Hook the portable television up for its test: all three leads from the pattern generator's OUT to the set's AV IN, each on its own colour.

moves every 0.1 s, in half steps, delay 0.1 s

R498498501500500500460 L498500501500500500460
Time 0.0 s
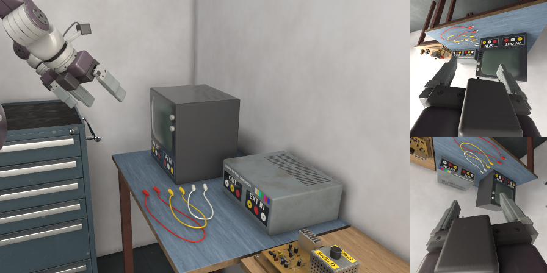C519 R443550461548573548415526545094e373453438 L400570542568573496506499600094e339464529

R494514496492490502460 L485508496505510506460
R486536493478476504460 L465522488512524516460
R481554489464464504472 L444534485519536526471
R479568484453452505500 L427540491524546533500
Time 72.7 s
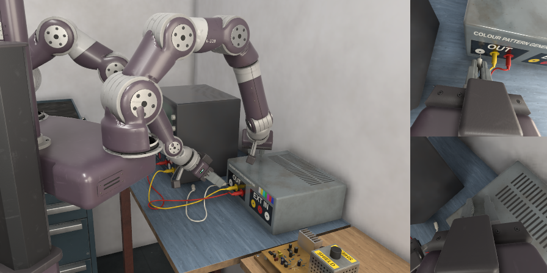C519 R547613537510572569599500486027e514511476 L519632524570565529539500408011e441537496

R497506499 L511496504
R497508499 L514494507
R497512499
R497518499 L514494507
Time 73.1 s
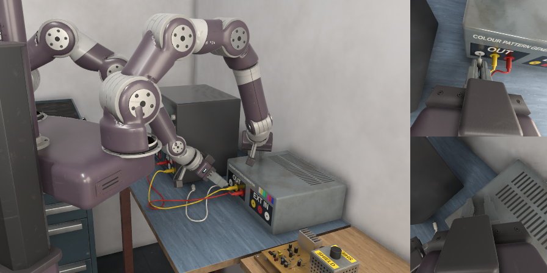C519 R547614537510571569599499486027e514512476 L520632524569567529539500408011e442538497

R497522499
R497526499 L515494508
R497530499
R497534499
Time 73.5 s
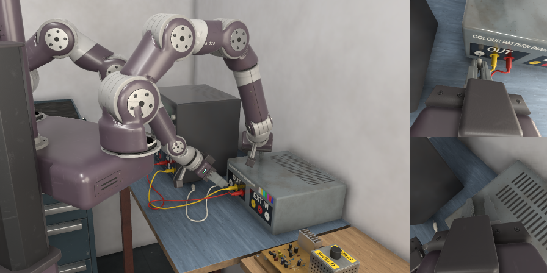C519 R546614537510570571599500486027e515513476 L520632524569567529539500408011e442538497

hold
hold
hold
hold
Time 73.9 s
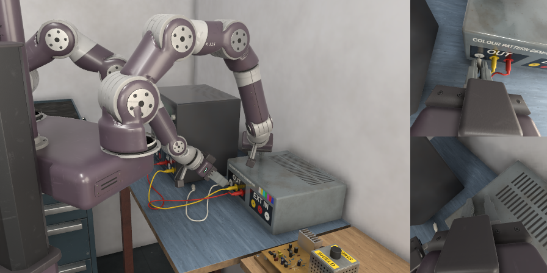C519 R547614538510569571599500486027e515513476 L521632524569566529539500408011e442538497

L513498505
L517498507
L520498508501500497500
L520498508
L525496510500500496500
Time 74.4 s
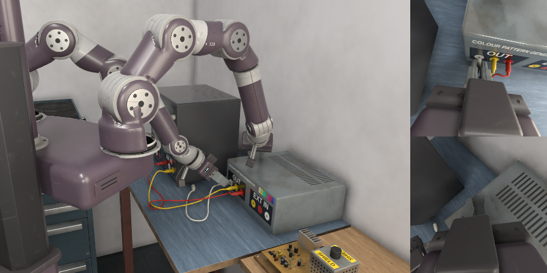C519 R547614538510569571599500486027e515513476 L522632525569566529539500408011e443539497

R499534498 L528496511
L531496514
L534494515
L539494517503500492500
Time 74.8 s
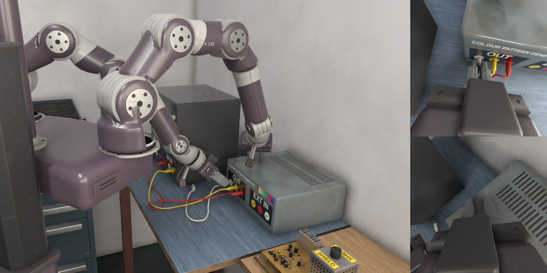C519 R546614537510569571599500486027e515514476 L522632525569567529539499408011e443539498

L538494515
L530494512
L530494512
hold
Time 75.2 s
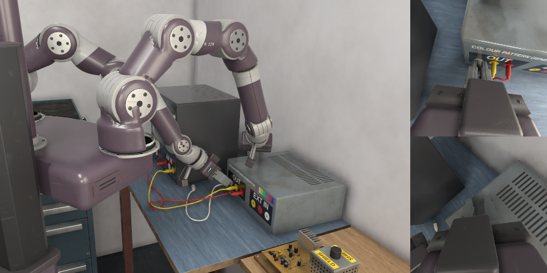C519 R546614537510569571599500486027e515514476 L524632526569566529539499408011e444540498

hold
L533494513
L536494514
hold
hold
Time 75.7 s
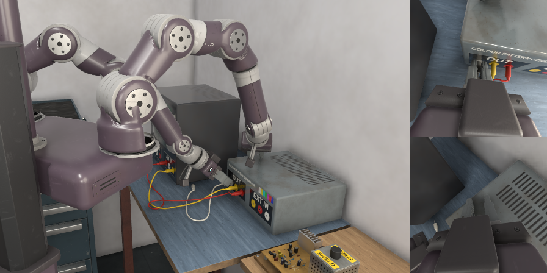C519 R546614537510569571599500486027e515514476 L525632526569566529539499408011e444541498

L529494510
L527494509
L521494508502502495500
L513496505501502497500
L508496503502500499500
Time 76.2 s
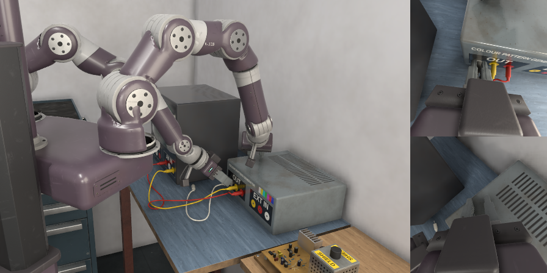C519 R547614538510569571599500486027e515513476 L525632526569566529539499408011e444540498

L503498501500500500500
L500498500
L500498500500502500500
hold
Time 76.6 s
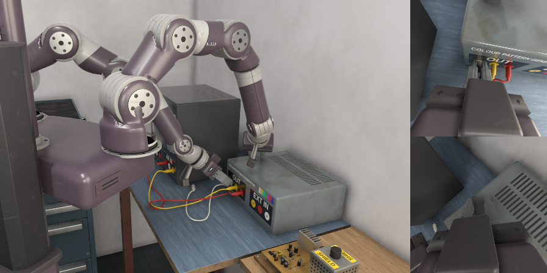C519 R547614538510569571599500486027e515513476 L525632526569566529539500408011e444540498

hold
L501500502500500500500
hold
hold
hold
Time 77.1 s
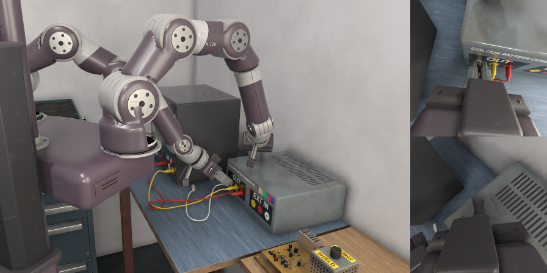C519 R547614538510569571599500486027e515513476 L525632526569566529539500408011e444540498

L501502502
hold
hold
hold
L501502502500500500516
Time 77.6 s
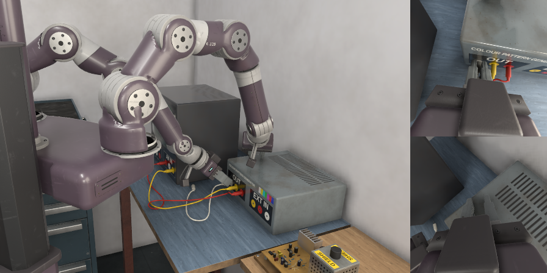C519 R547614538510569571599500486027e515513476 L525632526569566529539500408011e444540498

hold
hold
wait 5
L504502505
L505504506
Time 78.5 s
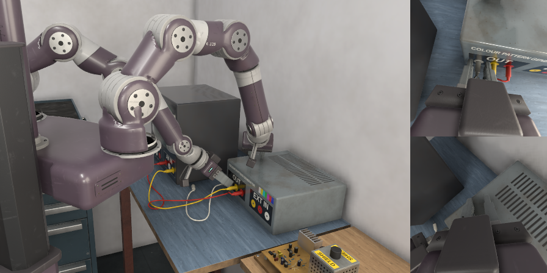C519 R547614538510569571599500486027e515513476 L525632526569566529539500408027e444540498

hold
hold
R496530497 L506496504
R496512497491500500500 L500476500498502501500
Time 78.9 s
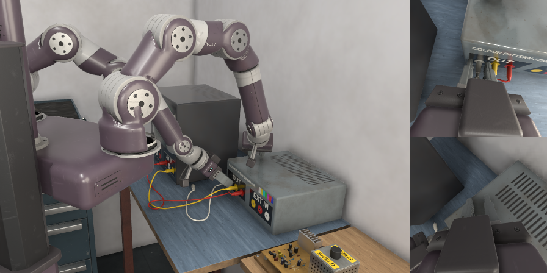C519 R547614538510569571599500486027e515513476 L524632526569566529539500408027e444540498

R496490497491500500500 L494454496498500501500
R498464501493500499500 L474440492500494500500
R496440500495500498500 L457438489500488500500
R491440495495500498500 L455460495500476500500
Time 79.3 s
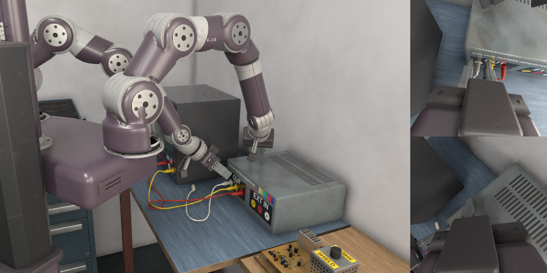C519 R547609538510573568599500486027e513509476 L522623526568567531542499409027e442531497

R494454496 L464488504500466500500
R500478500 L472504511501462502500
L475508512501462502500
L472508511501462502500
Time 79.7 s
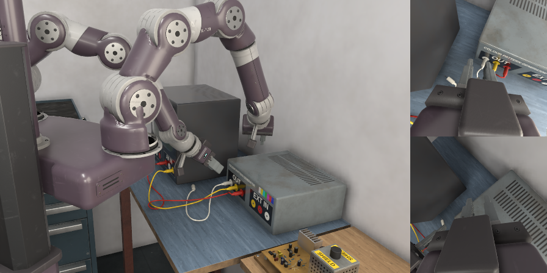C519 R547602537510574567599499486027e511501474 L514620527556567548566499425027e444524492

L469506508502462499500
L469504508502462499500
L470504508501464502500
L470506508501464502500
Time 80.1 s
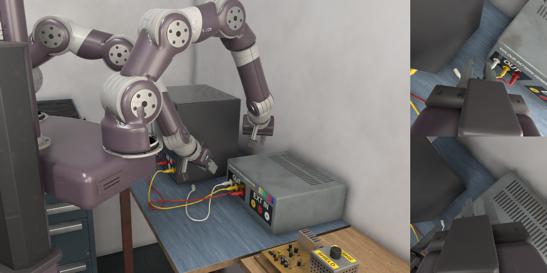C519 R546601537510574567599499486027e511500474 L508621529542567561582499443027e447524489

L470506508500462500500
L472506507500462500500
L472506507500464500500
L470504508500464500500
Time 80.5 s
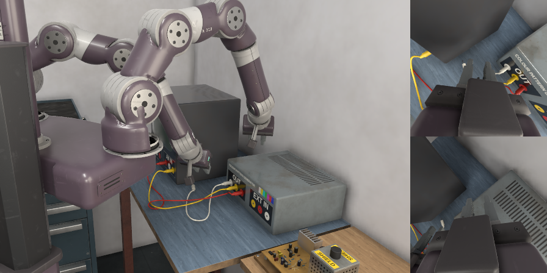C519 R547602537510574567599499486027e511501474 L502623531523567570595500469027e450527486

L472504507500466500500
L478504504500474500500
L483502501500482500500
L491500500500490500500
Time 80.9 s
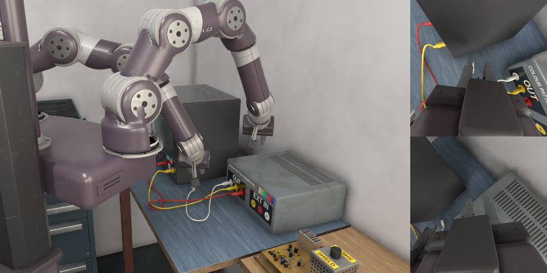C519 R547602537510574567599499486027e511501474 L497624532507568573600500491027e452530485

hold
hold
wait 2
L495498498
L494496496
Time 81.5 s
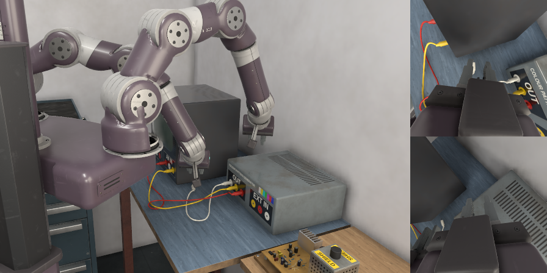C519 R547602537510574567599499486027e511501474 L497624532505568573600500494027e453530485

L494496496
hold
hold
hold
L496522506502502499500
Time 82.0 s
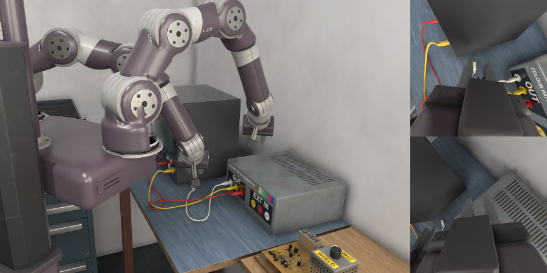C519 R547602537510574567599499486027e511501474 L496624531505568573600500494027e452530485

L493546514502504499500
R497498499 L493556517500504500500
L493554514500504500500
L495544507
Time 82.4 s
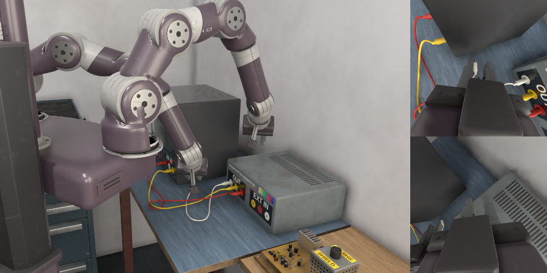C519 R547602537510574567599499486027e511501474 L495633534506567574600500492027e453537487

L495532503
L497520499
L497514499
L497506499
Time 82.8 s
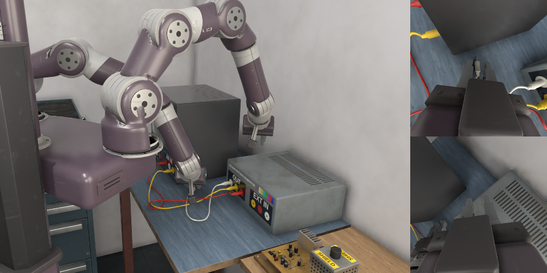C519 R547602537510574567599499486027e511501474 L495641535507567574600500491027e454544487

hold
hold
L497498499500500500473
hold
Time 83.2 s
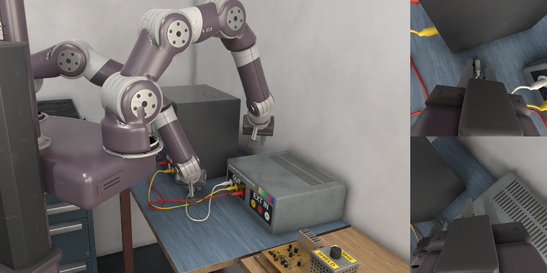C519 R547602537510574567599499486027e511501474 L495642535507567574600500491027e454545488

hold
hold
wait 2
R511488504499506494500 L496476497501502497500
R522474509498514487500 L496450495501504497500
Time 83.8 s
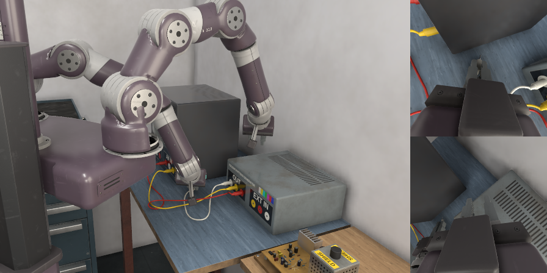C519 R547602537510574567599499486027e511501474 L495642535507567574600500491011e454545488

R529460515497520484500 L491436486500508500500
R533450522498526481500 L484432476501514502500
R529440528499530483500 L481428465500522500500
R521432534500532487500 L473430457500528500500
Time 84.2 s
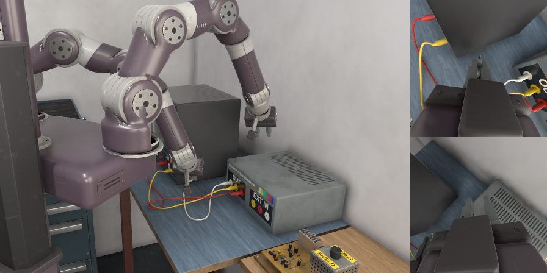C519 R554594541528573563595488472027e505498475 L494629532513567573599499483011e451531486

R511428546502532490500e471498500 L461440465501532502500e449428487
R498426556503532496500 L451452481501534502500
R483430566502530504500e452530510 L438470505500534500500
R475432572504528505500e473506533 L426484522500534500500
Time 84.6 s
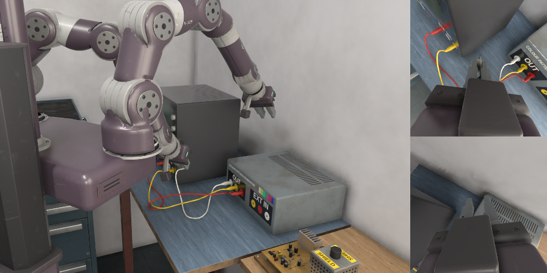C519 R556578553547571553584483448027e492500476 L485615525533567567590499457011e437512485

R475444576503524507500e486502544 L423494533500534500500
R466452578503520512500e488508548 L418500537500534500500
R457454576503516516500 L420500536500534500500
R451458574503512516500 L422498535500534500500
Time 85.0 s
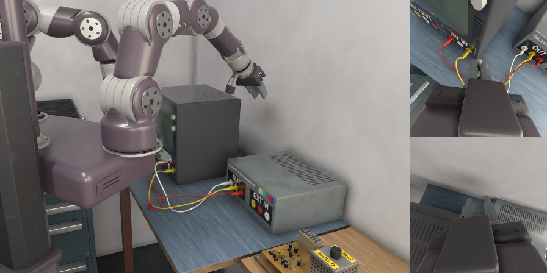C519 R551567568551573546575488435027e489500484 L469614531547567557578499437011e427509493

R451468568503508516500 L437498539500534500500
R455482559502506514500 L457500545500534500500
R473512535501504511500 L482500551500532500500
R489540514 L504498554500530500500
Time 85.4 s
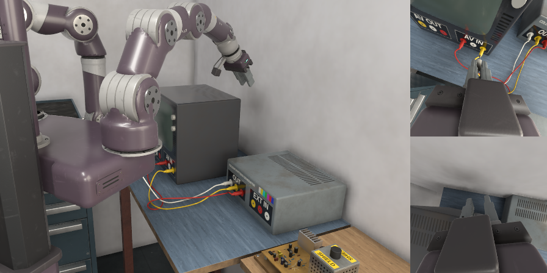C519 R540561583545578543571498429027e488504495 L455614540560567543559499419011e413508508

R499544503 L514498547500526500500
R501536497 L516498534500518500500
R500528496 L510498515502510499500
R498520496
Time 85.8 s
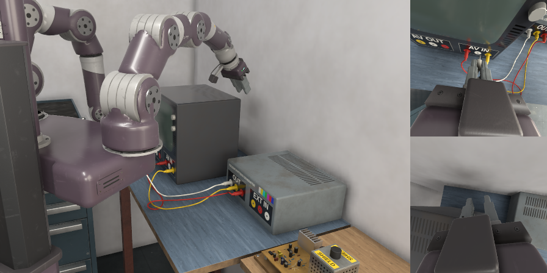C519 R539570585544579543570500429027e488509498 L457615551567567531543499410011e408509519

hold
R498500496
hold
hold
